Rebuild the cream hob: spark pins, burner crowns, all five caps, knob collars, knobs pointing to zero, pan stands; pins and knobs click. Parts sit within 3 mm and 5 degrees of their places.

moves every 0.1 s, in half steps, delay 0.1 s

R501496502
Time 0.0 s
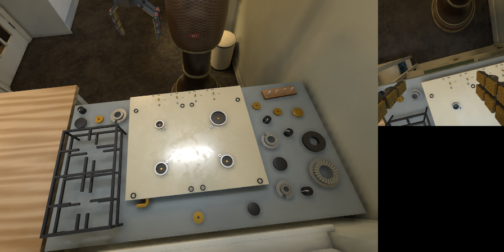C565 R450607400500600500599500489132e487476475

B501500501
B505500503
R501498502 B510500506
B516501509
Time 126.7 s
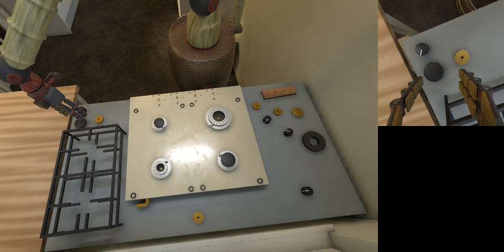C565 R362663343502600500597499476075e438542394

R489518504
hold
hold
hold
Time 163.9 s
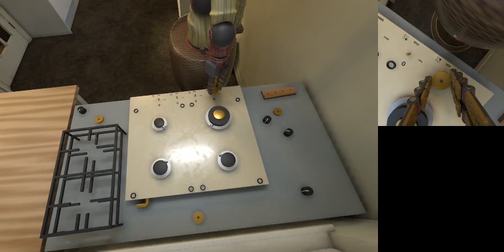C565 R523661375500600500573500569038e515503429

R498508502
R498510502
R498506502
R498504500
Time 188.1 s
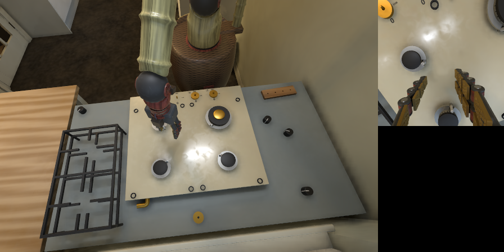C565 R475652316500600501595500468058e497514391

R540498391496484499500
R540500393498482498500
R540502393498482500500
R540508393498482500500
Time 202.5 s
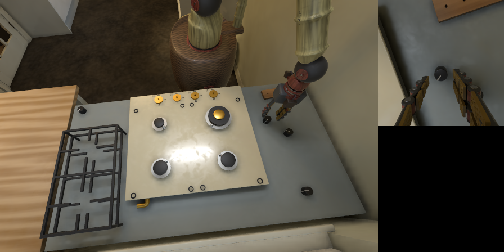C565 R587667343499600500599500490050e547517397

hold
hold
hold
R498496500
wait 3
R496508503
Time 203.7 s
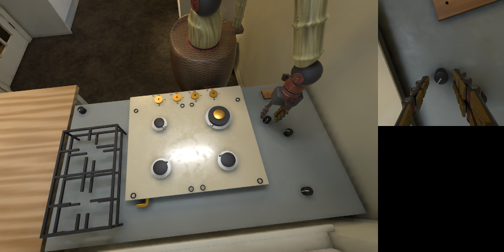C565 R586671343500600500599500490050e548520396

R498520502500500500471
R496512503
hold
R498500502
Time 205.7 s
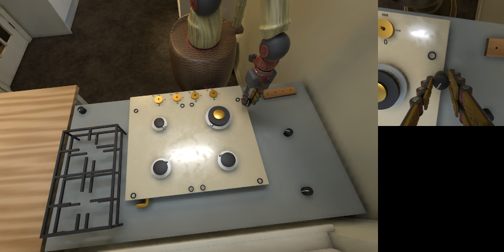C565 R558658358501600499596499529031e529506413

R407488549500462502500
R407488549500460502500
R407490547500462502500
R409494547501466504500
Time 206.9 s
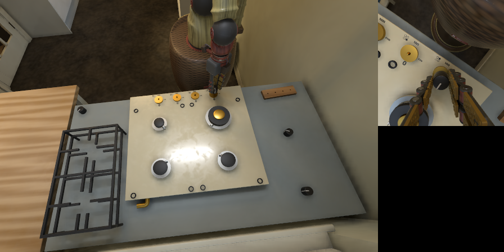C565 R524659376499600500574500567031e515502431

R498498500
R498502500500500498500
R496508501498502498500
R494510503498502498500
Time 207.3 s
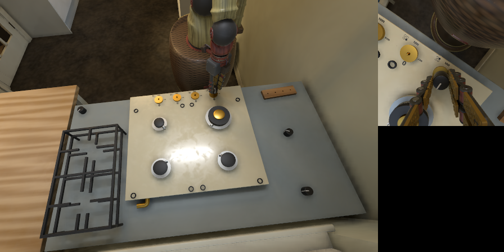C565 R524659375500600500574500567031e515502431

R496508503
R498506502
R498506500
R498506500
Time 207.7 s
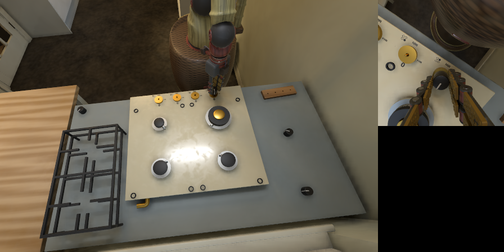C565 R524661376500600499574500567031e515503429

hold
R498498502
hold
hold
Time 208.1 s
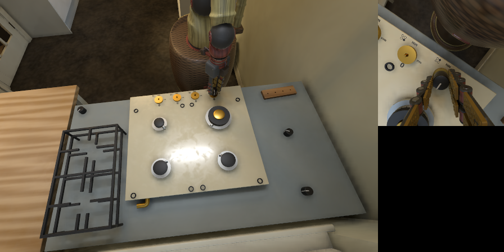C565 R523662375500600499574500567031e515503428

hold
R498504500
R498510500
R498514502
R498518502
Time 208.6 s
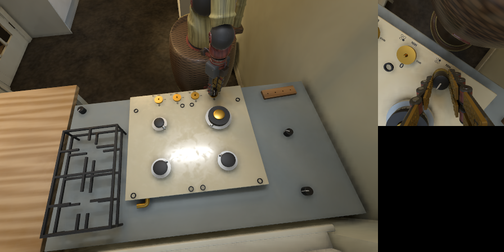C565 R523663376500600499574500567031e515504426

R498526502
R498532502
hold
hold
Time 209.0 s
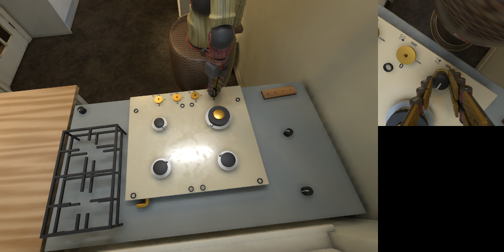C565 R523663376501600499574500567031e516504425

R500522500
R500514500
R500504500
R500498500
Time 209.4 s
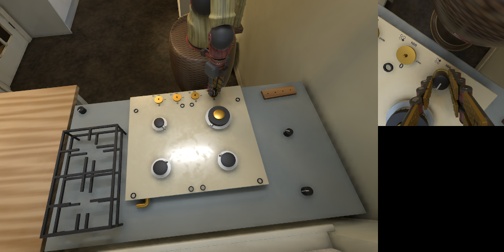C565 R523663376501600499574500567031e515504426

R500496500
hold
hold
R498496500500500498514
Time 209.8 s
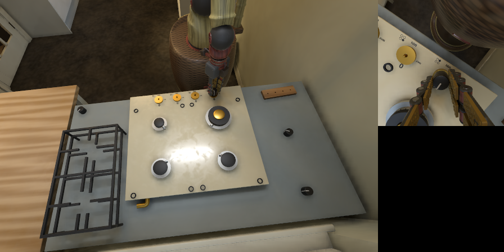C565 R523663376500600499574500567031e515504426

hold
hold
hold
hold
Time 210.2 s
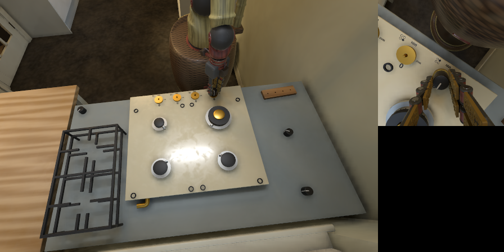C565 R523663375501600499574500567034e515504426

hold
hold
hold
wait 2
R498482502
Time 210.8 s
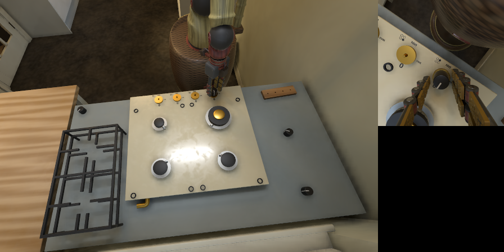C565 R523663375501600499574500567045e515503427

R502464500500500500505
R517448491
R537446479
R562464463500502500500
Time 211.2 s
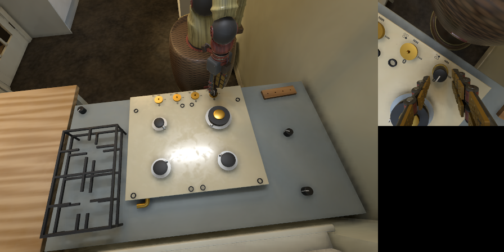C565 R526656374501600499574500567045e515501432

R583488451500504500500
R592506445502506500500
R594512445502508498500
R592514447500508498500
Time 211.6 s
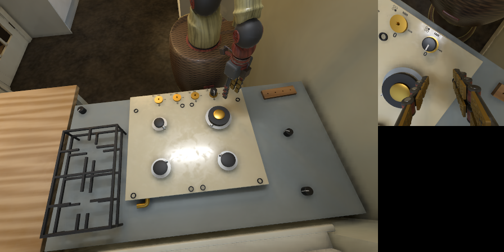C565 R543654364500600500577501564050e519502425

R591516449500506498500
R589516450500506498500
R591518449500506498500
R590518447499506496500
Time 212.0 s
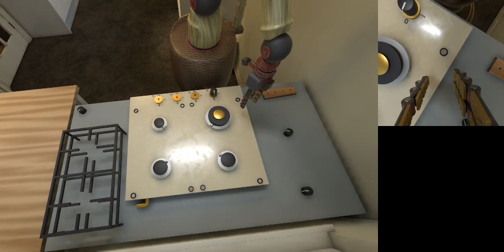C565 R559657354499600500579501561050e529506412

R590518447499506496500
R590518445498508498500
R590518447498508498500
R590518447500506498500
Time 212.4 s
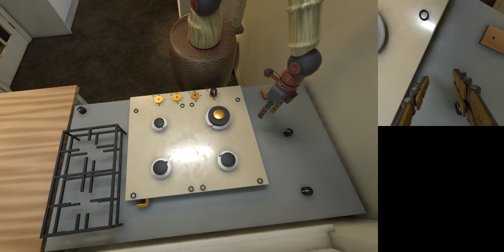C565 R581661342499600500582501557050e541513401

R588516448500506498500
R586516448500506498500
R577516454
R560512463499502496500
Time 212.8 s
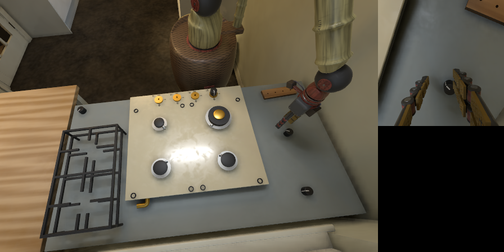C565 R599665331499600501585501553050e553522391

R540506475497502496500
R518500489
hold
hold
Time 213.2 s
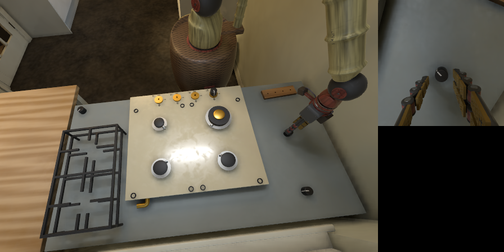C565 R607667326500600500585500552050e558527387

R498496500500500500500
hold
hold
R498508502
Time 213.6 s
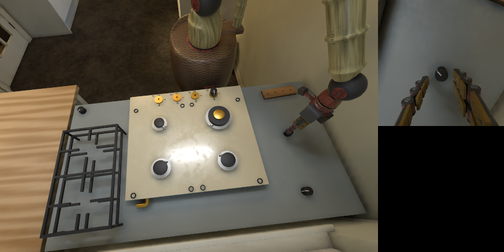C565 R607667326500600500585500552050e558527387

R496518503
R496530503
R498532500
R498530502
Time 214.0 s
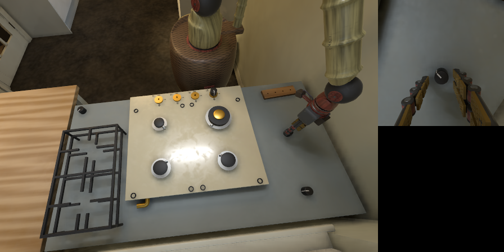C565 R607672326500600500585500552050e560529386

R498522502500500498471
R498510502
R496504503
hold
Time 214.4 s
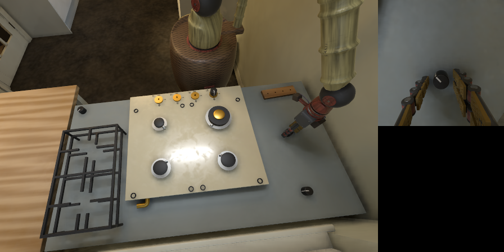C565 R607676326500600500585500552050e561532384

hold
hold
hold
hold
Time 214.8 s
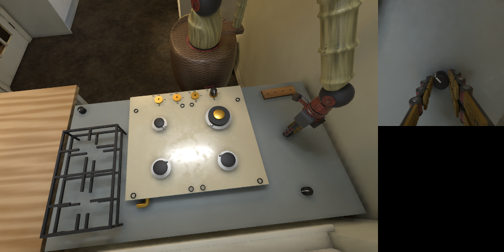C565 R607677326500600500585500552032e561532384

hold
hold
hold
hold
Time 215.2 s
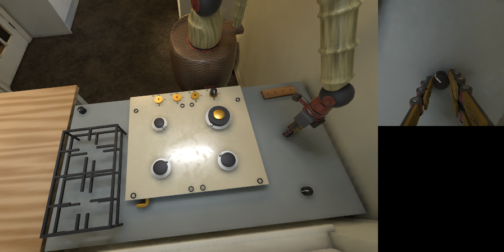C565 R607677326500600500585500552031e561532384

R496494503
hold
R498496502
hold
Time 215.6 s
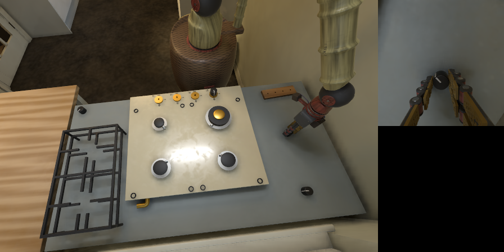C565 R607676326500600500585500552031e561532384

R498494502
R494478503
R487462506500498500500
R459450520500492500500
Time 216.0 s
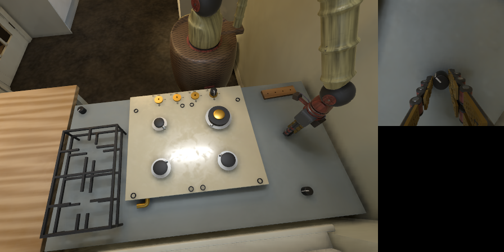C565 R607674327500600500585500552031e560531384

R429450533500482500500
R408454541500466500500
R400458544500450502500
R398464544500440502500
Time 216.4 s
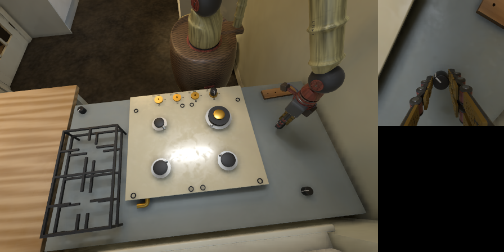C565 R592665333501600499575500566031e551521391

R399466546500436502500
R397466547500436502500
R397464547501436504500
R395464547501436504500
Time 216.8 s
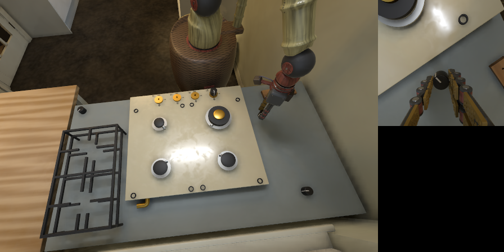C565 R572659342501600499539500592031e538512401

R396466545501436504500
R394470545500436502500
R394472545500436502500
R393478547500436502500
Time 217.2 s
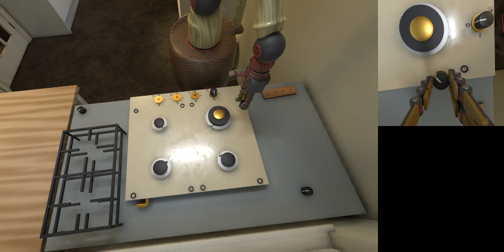C565 R551653352501600499495501600031e526505413

R393484547501436504500
R393492547501436504500
R392496546501436504500
R390500546500436502500
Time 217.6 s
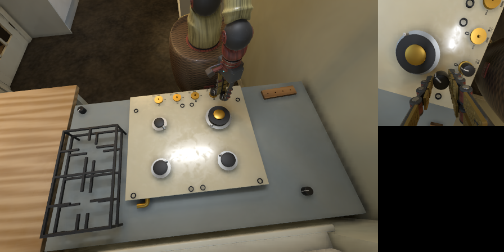C565 R529650361501600499452501588031e517501425

R392502546500438502500
R396514545501448504500
R408524541501460504500
R434532528501478504500
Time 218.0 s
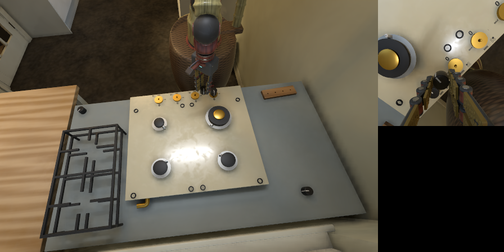C565 R511652369502600500424502565031e512500433

R460530517501490504500
R483518507
R494506503
R498498502
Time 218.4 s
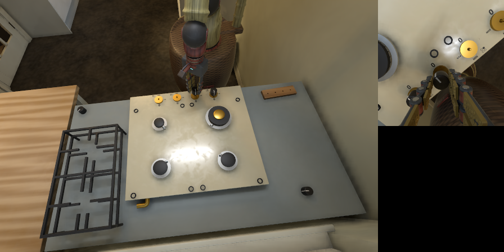C565 R501658373500600500418500557031e510502429

hold
R498498502
R498506500502500498500
R498512500
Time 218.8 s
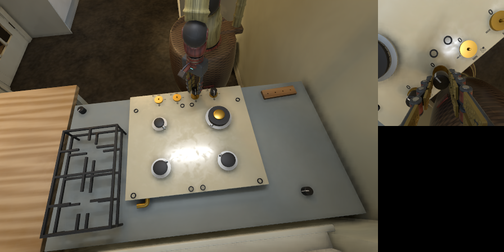C565 R501658373500600500418500557031e510502429

R498510500
hold
hold
hold
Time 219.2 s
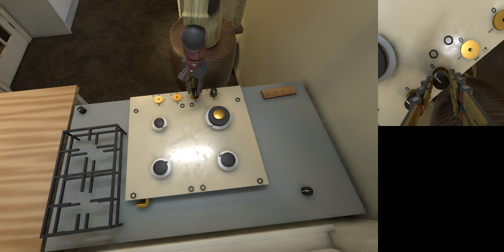C565 R501660373501600501418500557031e510503427

hold
R500500500
hold
R500502500
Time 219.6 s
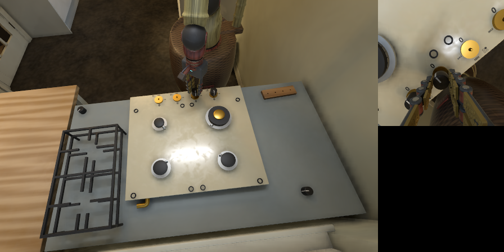C565 R501660373501600501418500557031e510503426

R498504500
R498506502
hold
hold
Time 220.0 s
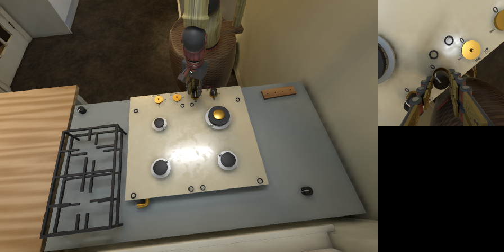C565 R501662373501600501418500557031e510503425

hold
hold
hold
R500498502
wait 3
R500504502
R500512502
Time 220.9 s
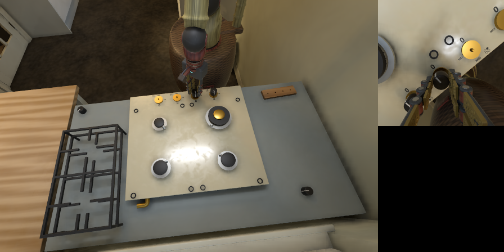C565 R501662373501600501418500557031e510503425

R500516502
R500516502
R501522504
R501528504
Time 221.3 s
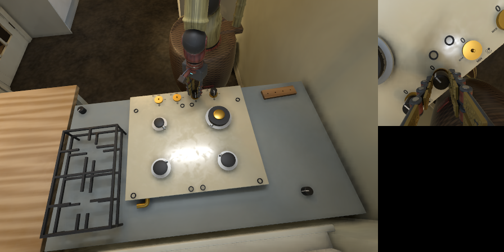C565 R501663373500600501418500557031e509504423

R501530504
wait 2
R501522504
R501512504
R501504504
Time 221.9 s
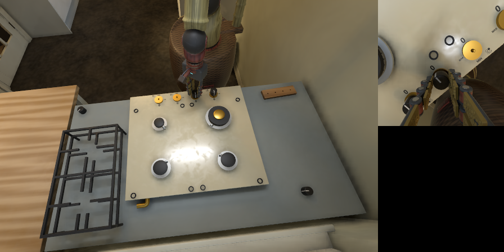C565 R501663373500600501418500557031e509504422

R501498504
R501496504
hold
hold
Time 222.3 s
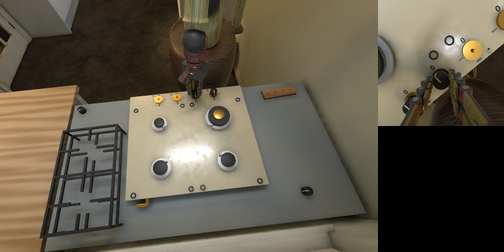C565 R501663373500600501418500557031e509504423

R501496504500500498514
hold
hold
hold
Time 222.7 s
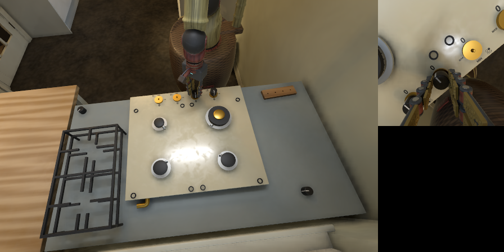C565 R501663373501600501418500557032e509504423

R498496500500502500500
hold
hold
hold
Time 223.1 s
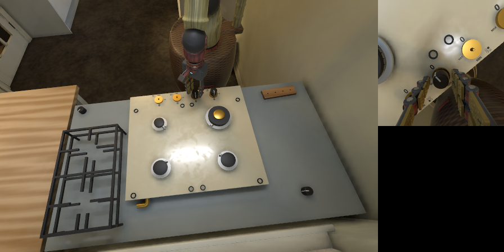C565 R501663373501600501418500557045e509504423

hold
R500480502
R496464501500500500505
R476450500500502500500
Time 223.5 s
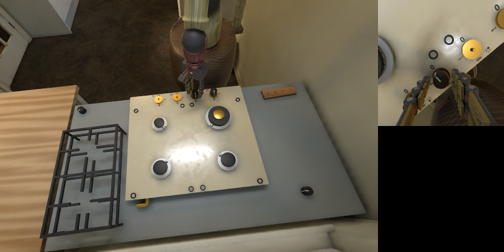C565 R501663373501600501418500557045e509503424

R449450499500510500500
R418464494500528500500
R397486492500546500500
R391502493502560500500
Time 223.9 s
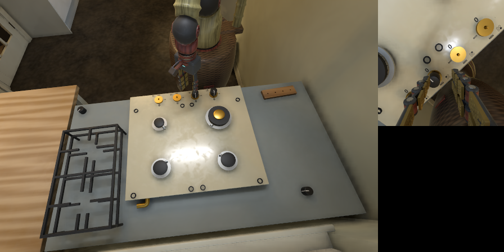C565 R492653372501600500423501564046e509500431

R393506493502566502500
R397508494500568502500
R398508496500570502500
R398508496501570504500
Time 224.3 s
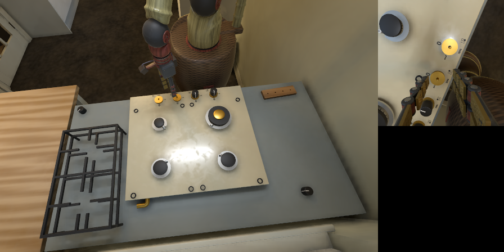C565 R473654370502600501452501588050e501502424

R398508496501570504500
R399510493501570504500
R399510493500572502500
R399510493500570502500
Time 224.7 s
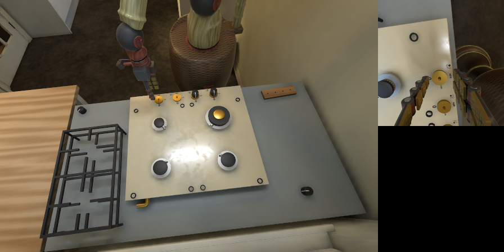C565 R452656369502600500499500600050e490505418

R400510495500570502500
R402510495501570504500
R402510495501570504500
R401510493500570502500
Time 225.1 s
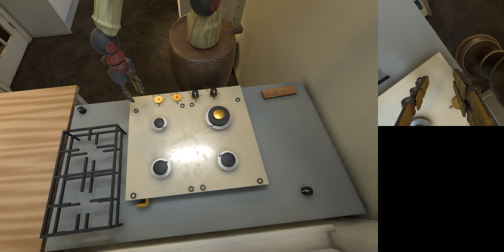C565 R429658367502600499552500585050e478510413

R401510493500570502500
R401510493500570502500
R402510495500570502500
R402510495500568502500
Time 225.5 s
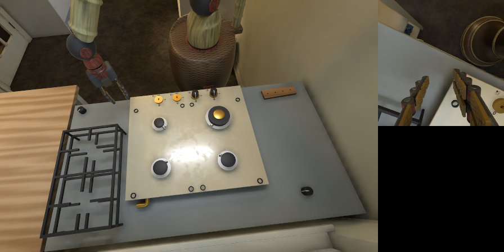C565 R408661365501600499587499550050e466516409

R402510495500568502500
R404510495500568502500
R403508493500568502500
R402508495500568502500
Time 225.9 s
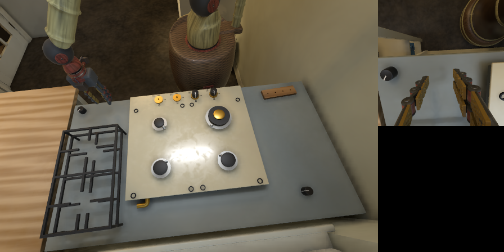C565 R388663364501600499600499503050e453524406

R400508495500568502500
R402510495500558502500
R406510494500542502500
R424506495500524502500
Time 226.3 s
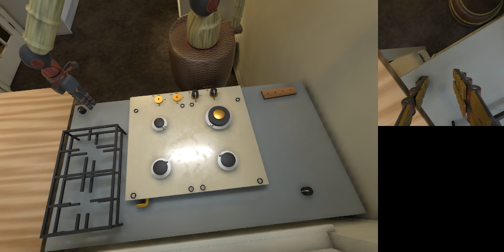C565 R367666362501600500591499458050e440535404

R449502497498510502500
R478498500
hold
R503494504500500502500
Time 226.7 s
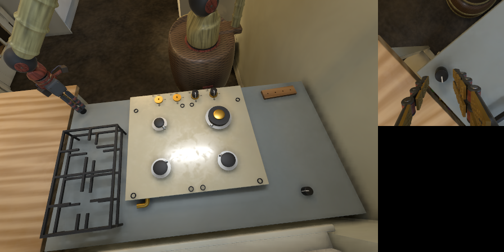C565 R355668361501600500585499448050e433542403

hold
hold
hold
hold
